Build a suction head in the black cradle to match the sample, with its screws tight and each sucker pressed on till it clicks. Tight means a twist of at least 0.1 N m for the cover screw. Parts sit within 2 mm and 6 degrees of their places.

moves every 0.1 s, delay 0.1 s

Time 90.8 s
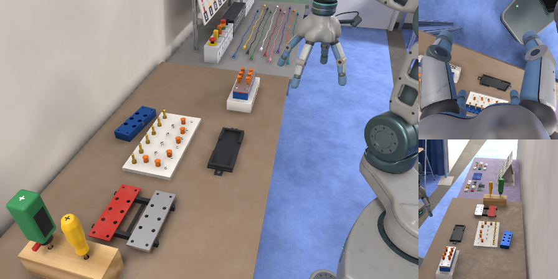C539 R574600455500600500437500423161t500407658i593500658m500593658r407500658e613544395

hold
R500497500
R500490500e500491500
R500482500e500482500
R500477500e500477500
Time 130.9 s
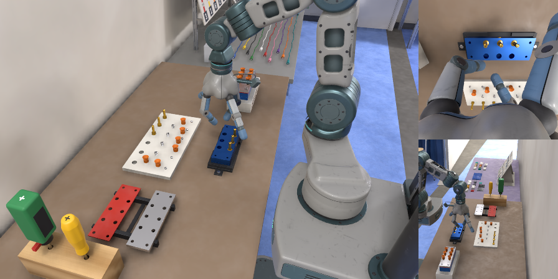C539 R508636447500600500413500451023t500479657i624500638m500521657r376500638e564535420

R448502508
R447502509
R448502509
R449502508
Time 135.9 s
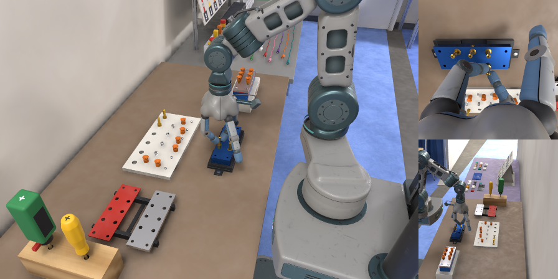C539 R509642431500600500413500451003t500489657i602500654m500511657r403500656e566535417

Ri498500501
Ri496500502
R500501500i496500502
R500506500
R500510500
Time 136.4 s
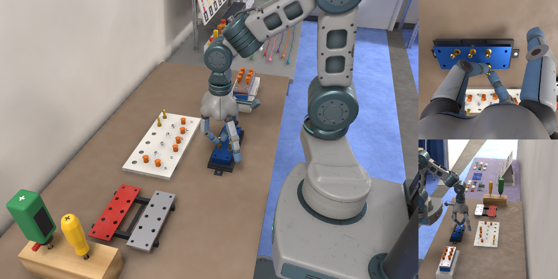C539 R509643431500600500413500451003t500489657i599500656m500511657r403500656e565535417

R500508500
hold
hold
hold
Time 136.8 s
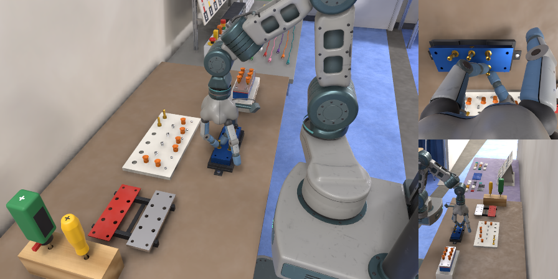C539 R509645431500600500413500451003t500489657i598500656m500511657r403500656e564535417

Rt500506497i499500500m500490495
Rt500502499m500497498
Rt500499500i501500500m500501500
Rt500497500i501500500m500503500
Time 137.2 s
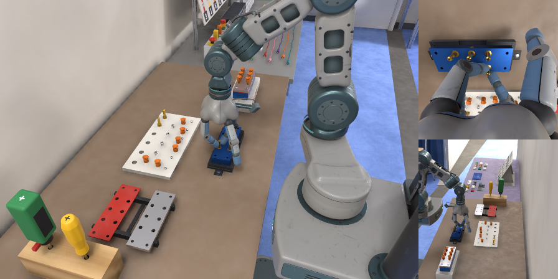C539 R509645431500600500413500451005t500488657i598500656m500512657r403500656e564535417

Rt500495500m500505500
Rt500491500i512500493m500509500r487500493
Rt500493500i518500488m500507500r482500490
Ri518500488r482500489
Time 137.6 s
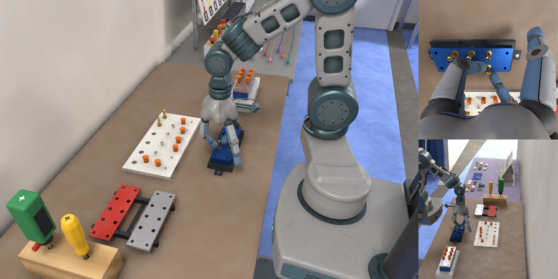C539 R509645431500600500413500451017t500481657i603500653m500518657r398500654e564535417

R500498500i514500490r486500490
R498486501t500500501i509500493
R494475504i507500494r494500495
R480476515r494500495
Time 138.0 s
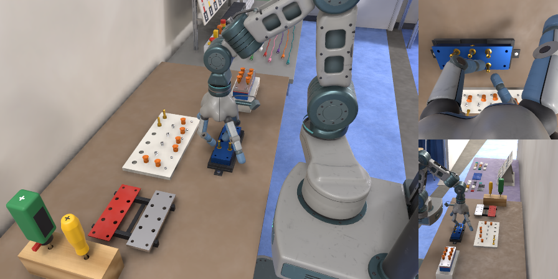C539 R509642431500600500413500451023t500479657i620500641m500521657r381500643e565535417

R465486525
R456496531
R455502532
R456504532e458517519
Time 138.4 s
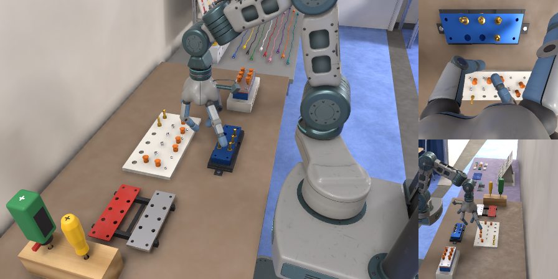C539 R494636441500600499413500451023t500479658i624500638m500521657r377500639e556536420

R456505532
R456505533
R455505532
R457507531
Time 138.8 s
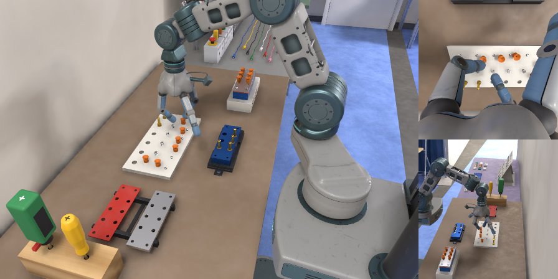C539 R473638457501600499413500451023t500479658i624500638m500521657r376500638e534546430

R461510529
R469514523
R477516515
R488515508
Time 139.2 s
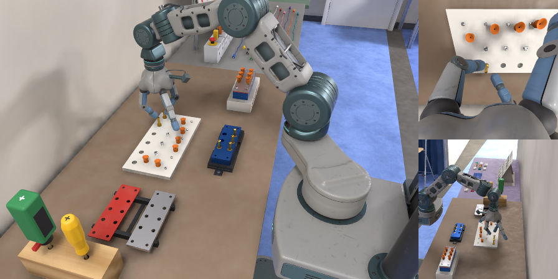C539 R461643466501600499413500451023t500479658i624500638m500521657r376500638e522553434

R496513503
R500512500
R500510500
R500507500
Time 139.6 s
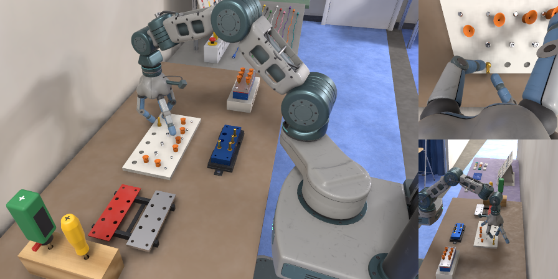C539 R459649467500600500413500451023t500479658i624500638m500521657r376500638e518557436

hold
hold
hold
Rt500506500m500496501
hold
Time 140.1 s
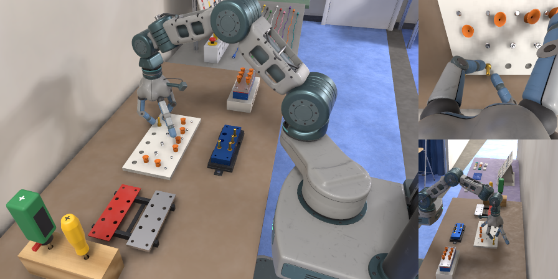C539 R459649467500600500413500451023t500479658i624500638m500521657r376500638e518557436

Rt500506499m500496500
Rt500506500m500494500
Rt500506500m500494500
Rt500505500
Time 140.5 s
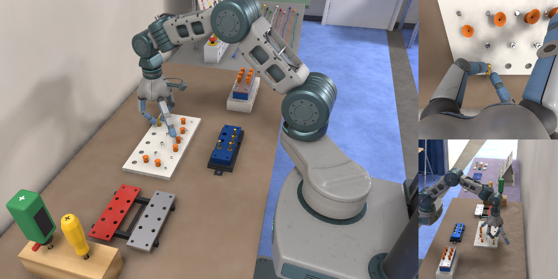C539 R459649467500600500413500451009t500487658i624500638m500515658r376500638e518557436

Rt500506500m500494500
Rt500503498m500495497
Rt500507495i496500504m500489493r502500502
Rt500510493i493500506m500483489r506500505
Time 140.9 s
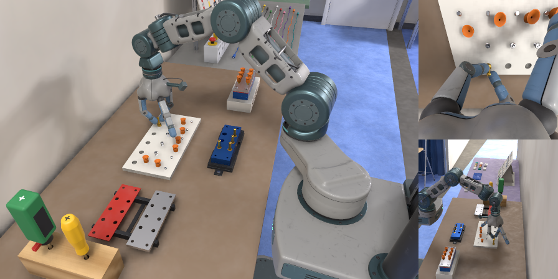C539 R459649467500600500413500451004t500490658i623500639m500513658r376500639e518557436

R500494500r507500506
R500484500i493500505r507500506
R506477496i493500505m500485492r507500505
R518474489i493500505r507500505
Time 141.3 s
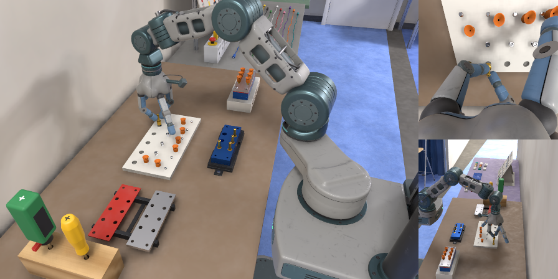C539 R460644467500600500413500451003t500490657i615500645m500512657r384500645e520555435

R532478483i493500505r507500505
R542485478i493500505r507500505
R546492475i493500504r507500505
R547495474i493500504e545482486
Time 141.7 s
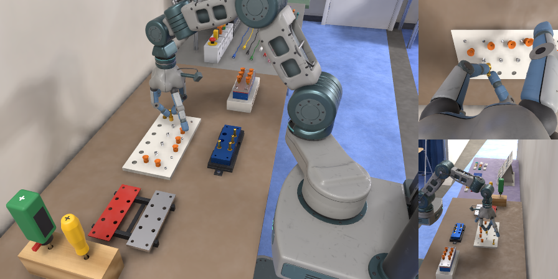C539 R473638460499600501413500451003t500490657i608500650m500512657r391500650e531547431

R548496474i494500504r502500501
R549496474i493500503r498500499
R547497474
R546499474i499500500r500500499
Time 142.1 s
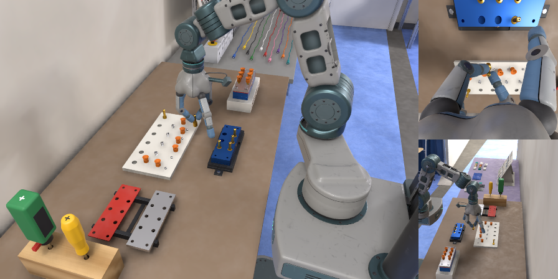C539 R493636449499600501413500451003t500490657i600500655m500512657r394500652e551539424

R543503477i498500501r499500499
R535508481
R523511487r504500502
R512511493
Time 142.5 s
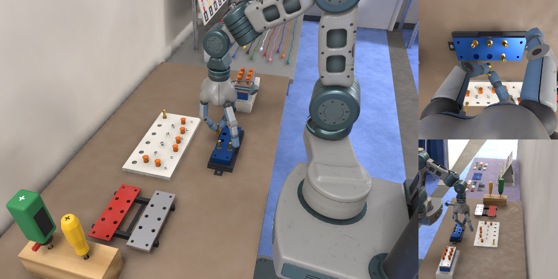C539 R510638440499600501413500451003t500490657i598500656m500512657r393500651e566535418

R504510498
R501509500r505500502
R500507500
Rm500484491r505500502
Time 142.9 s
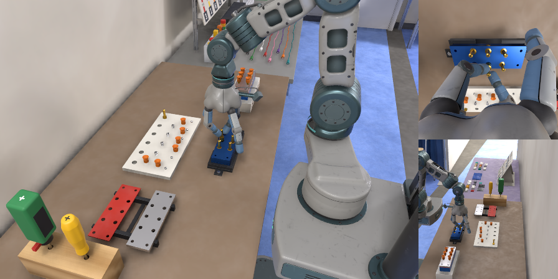C539 R511642439500600500413500451003t500490657i597500656m500512657r399500654e567535418

hold
hold
R500505500
R500510500
R500509500
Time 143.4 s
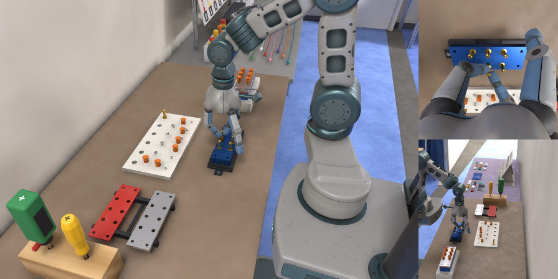C539 R511644439500600500413500451003t500490657i597500656m500512657r402500655e565535419

hold
hold
hold
Rt500505498m500492496
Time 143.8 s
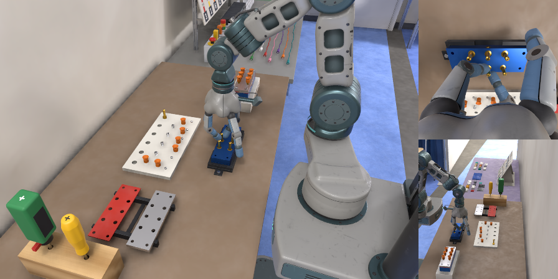C539 R511646439500600500413500451003t500490657i597500656m500512657r402500655e564536419

Rt500501500m500501500
Rt500498500m500502500
Rt500496500m500504500
Rt500490499i508500496m500508499r492500496
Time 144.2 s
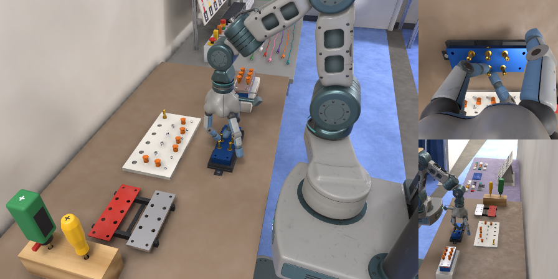C539 R511645439500600500413500451008t500488657i597500656m500515658r402500655e564536419

Rt500490500i515500492r483500491
Rt500493500i515500491m500505500r482500489
Ri514500490r484500489
R499492501i512500491r491500493
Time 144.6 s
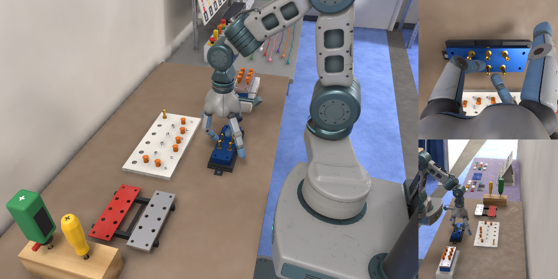C539 R511645439500600500413500451024t500479657i612500648m500521657r385500646e564536419

R497477502i511500491r494500494
R487470510r494500495
R473475522i505500496
R460486532
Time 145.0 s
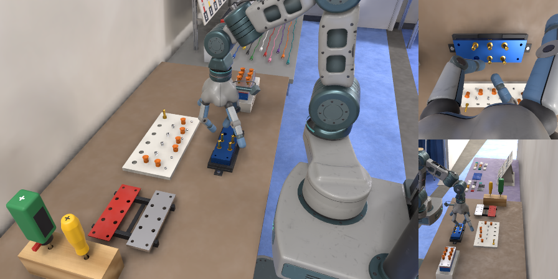C539 R506635443499600500413499451024t500479657i622500639m500521657r377500639e564535419

R455494536
R455498537
R455500537e457519523
R454501537
